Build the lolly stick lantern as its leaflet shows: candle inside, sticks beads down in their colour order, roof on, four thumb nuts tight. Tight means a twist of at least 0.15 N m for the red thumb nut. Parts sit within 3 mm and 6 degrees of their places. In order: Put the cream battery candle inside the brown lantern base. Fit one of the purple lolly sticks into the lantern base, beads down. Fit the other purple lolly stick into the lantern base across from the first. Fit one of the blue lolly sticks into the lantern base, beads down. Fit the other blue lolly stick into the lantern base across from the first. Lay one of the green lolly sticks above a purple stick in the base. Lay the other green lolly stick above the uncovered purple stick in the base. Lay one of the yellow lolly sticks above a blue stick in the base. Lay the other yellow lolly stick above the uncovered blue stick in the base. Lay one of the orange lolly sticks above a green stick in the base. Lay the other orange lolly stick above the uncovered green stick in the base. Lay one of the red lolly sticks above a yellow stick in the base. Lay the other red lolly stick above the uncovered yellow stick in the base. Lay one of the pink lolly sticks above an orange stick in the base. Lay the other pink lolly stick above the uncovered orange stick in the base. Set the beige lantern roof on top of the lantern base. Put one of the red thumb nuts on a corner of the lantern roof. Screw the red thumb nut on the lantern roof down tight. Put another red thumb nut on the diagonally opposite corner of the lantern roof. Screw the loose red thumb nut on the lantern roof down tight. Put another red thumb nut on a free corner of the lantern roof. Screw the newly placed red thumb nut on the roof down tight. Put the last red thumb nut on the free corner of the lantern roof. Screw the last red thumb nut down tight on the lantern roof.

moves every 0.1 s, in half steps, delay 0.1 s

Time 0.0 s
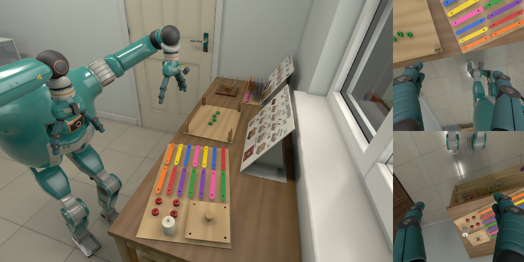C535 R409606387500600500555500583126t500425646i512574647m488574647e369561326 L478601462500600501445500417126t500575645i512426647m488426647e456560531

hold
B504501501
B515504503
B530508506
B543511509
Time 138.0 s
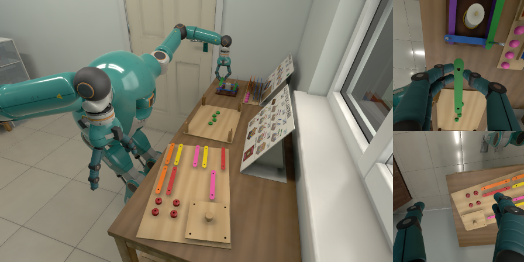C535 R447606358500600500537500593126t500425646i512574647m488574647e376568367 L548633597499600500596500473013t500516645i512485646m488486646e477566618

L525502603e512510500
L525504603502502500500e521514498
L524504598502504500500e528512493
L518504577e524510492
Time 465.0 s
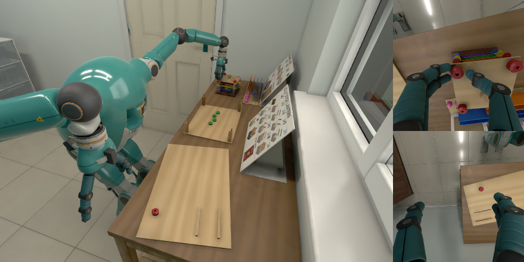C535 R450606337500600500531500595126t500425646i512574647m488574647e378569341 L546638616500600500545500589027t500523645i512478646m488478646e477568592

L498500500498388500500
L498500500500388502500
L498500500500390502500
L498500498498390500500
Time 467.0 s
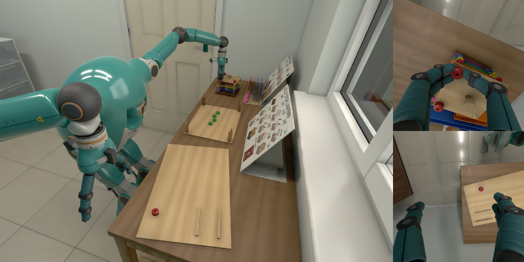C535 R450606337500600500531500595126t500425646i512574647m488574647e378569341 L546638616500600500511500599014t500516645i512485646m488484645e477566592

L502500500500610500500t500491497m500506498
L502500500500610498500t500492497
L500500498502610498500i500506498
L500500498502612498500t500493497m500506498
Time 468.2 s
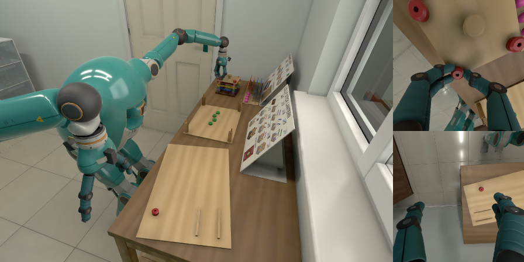C535 R450606337500600500531500595126t500425646i512574647m488574647e378569341 L547639615500600500549500413014t500516645i512485645m488484645e476569593

L498500500500612498500
L500500500502612500500
L500500500502610500500
L500500500500612498500
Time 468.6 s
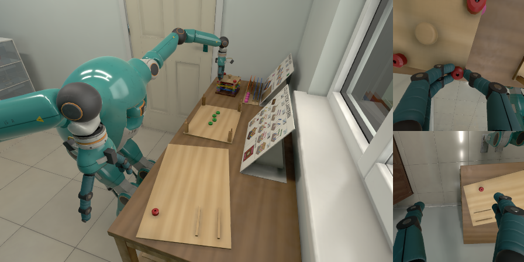C535 R450606337500600500531500595126t500425646i512574647m488574647e378569341 L546639615499600500467500405014t500516645i512485645m488484645e476568593

L500500500500612498500
L500500500500602500500t500493498i500504499m500504499
L500500500500564500500t500498500i500501500m500501500
L500500500500522500500t500501500i500499500m500499500
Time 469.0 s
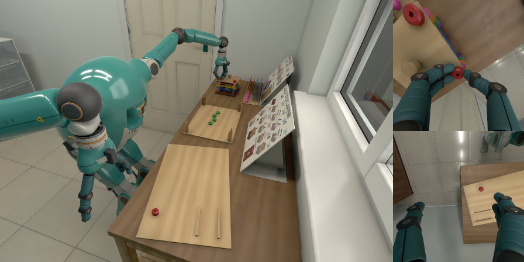C535 R450606337500600500531500595126t500425646i512574647m488574647e378569341 L546639615500600500411500455015t500516645i512485646m488484646e476568593

Lt500502500i500498500m500498500
Lt500503500i500497500m500497500
Li500497500m500497500
L500500500t500502500
Lt500502500i500498500
Lt500502500i500498500m500498500
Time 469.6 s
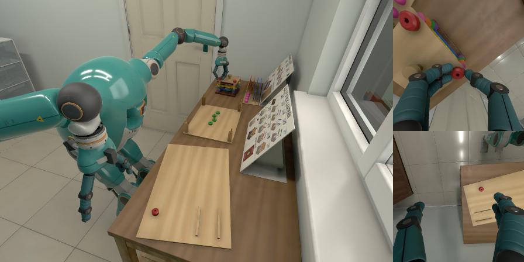C535 R450606337500600500531500595126t500425646i512574647m488574647e378569341 L546638615500600500409500459023t500521645i512481646m488480646e476568593

Lt500502500i500498501
Li500498501m500498501
Lt500501500
Li500499500
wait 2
L500500500500454500500
L502500500500408500500
L502500498498392500500
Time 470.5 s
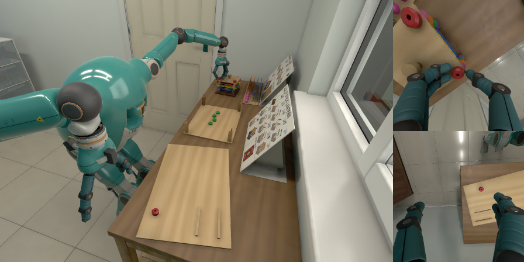C535 R450606337500600500531500595126t500425646i512574647m488574647e378569341 L546638615500600500416500446028t500523645i512478647m488478647e476567593

L502500498498390500500
L502498500500390500500
L502500500500388500500
L502500502498388502500
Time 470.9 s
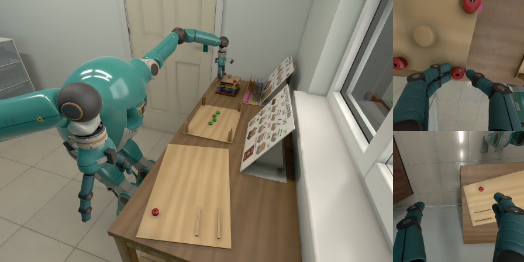C535 R450606337500600500531500595126t500425646i512574647m488574647e378569341 L546638615500600500472500404028t500523645i512478647m488478647e476567593

L502500502498390500500
L502500502500390500500e499506504
L502498500500390502500
L500500500498388502500
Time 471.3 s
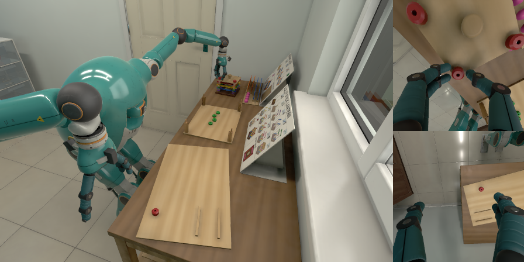C535 R450606337500600500531500595126t500425646i512574647m488574647e378569341 L547638616500600500562500421028t500523645i512478647m488478647e476568593

L499502504500388500500
L500500502500390500500
L500498500500390500500
L500498502500390500500
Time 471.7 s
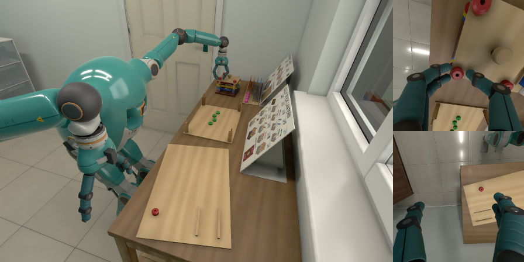C535 R450606337500600500531500595126t500425646i512574647m488574647e378569341 L547638616500600500600500494028t500523645i512478647m488478647e476568593

L498500502498390502500
L498500502498390502500
L498500500500390500500
L498500500500390500500
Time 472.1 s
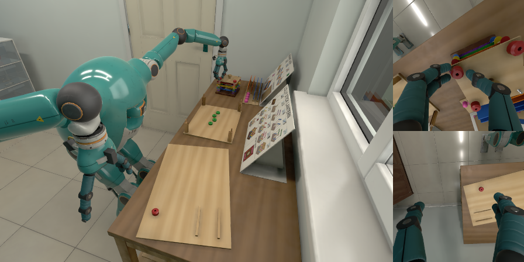C535 R450606337500600500531500595126t500425646i512574647m488574647e378569341 L546638616500600500571500571028t500523645i512478647m488478647e477568592

L498500500498388500500
L500500500498388500500
L498500500500390502500
L498500500500390502500
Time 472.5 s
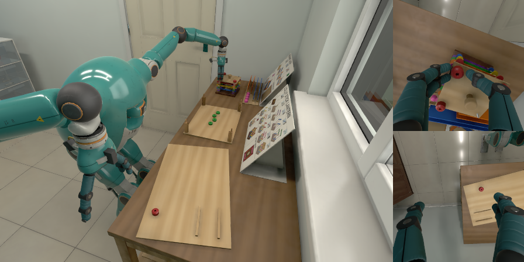C535 R450606337500600500531500595126t500425646i512574647m488574647e378569341 L546638616500600500495500600028t500523645i512478647m488478647e477566591

L498500498498390500500
L498500498498390500500
L500500498500390502500t500496500i500504500m500505500e501498496
L500500498500390502500t500495500i500505500
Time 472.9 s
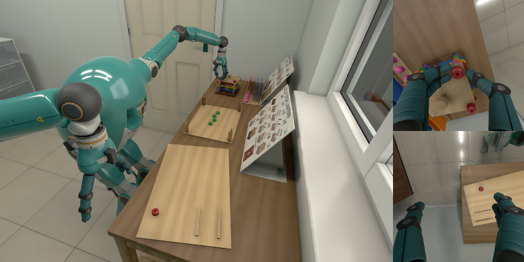C535 R450606337500600500531500595126t500425646i512574647m488574647e378569341 L546638616500600500422500563028t500523645i512478647m488478647e477564590

L500500498498396500500m500506500
L500498500500436500500t500498499i500502499m500502499
L500500500500486500500t500492497i500505498m500506498
L500502500500544500500t500489495i500508497m500509496
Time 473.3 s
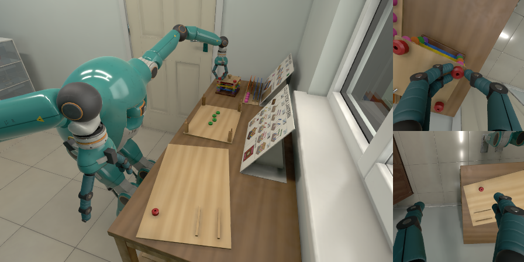C535 R450606337500600500531500595126t500425646i512574647m488574647e378569341 L546638616500600500400500499019t500519645i512483646m488482647e478563589

L500500502500588498500t500488495i500509497m500510496
L502500502500608498500t500487495i500509497m500510496
L502500502502612500500t500487495i500509497m500511496
L502500500502610500500
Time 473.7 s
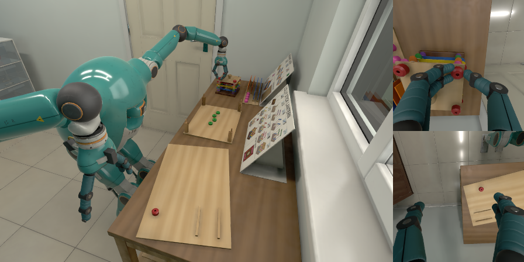C535 R450606337500600500531500595126t500425646i512574647m488574647e378569341 L546638616500600500414500550016t500517644i512485645m488484646e477564590

L502500500500610500500
L502500500500610498500
L502500502500612498500
L502500500502612500500
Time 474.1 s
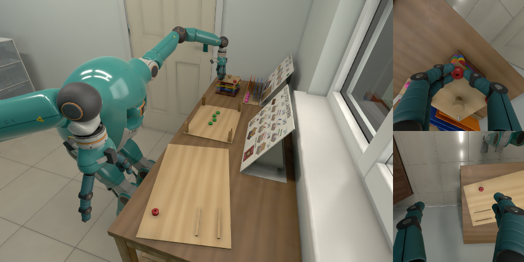C535 R450606337500600500531500595126t500425646i512574647m488574647e378569341 L546638616500600500470500595015t500517644i512485645m488484646e477565591

L502500500502610500500
L502500500500610500500
L502500500500612498500
L502500498500612498500
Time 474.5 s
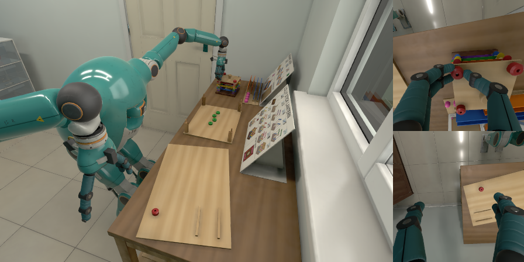C535 R450606337500600500531500595126t500425646i512574647m488574647e378569341 L546638616500600500560500580015t500517644i512485645m488484646e477567592

L502500498502610500500
L502500498502610500500
L500500498500610498500t500488495m500510497
L500500498500610498500
